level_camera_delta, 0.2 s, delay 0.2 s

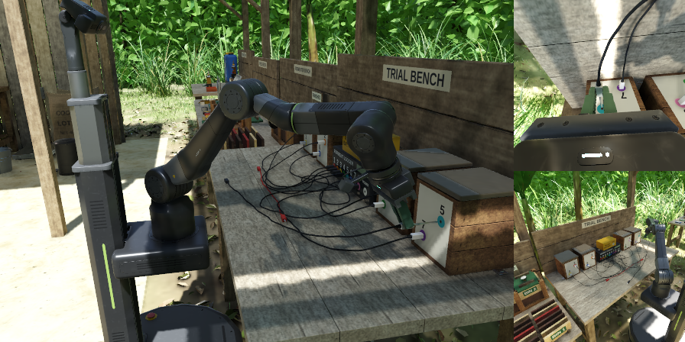R 316 387 822, 42 90 8, -17 0 98, 12. Base. Camera 512, -1 30 95, 100 3 0

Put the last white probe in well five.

R516502503500500500488 B500500500
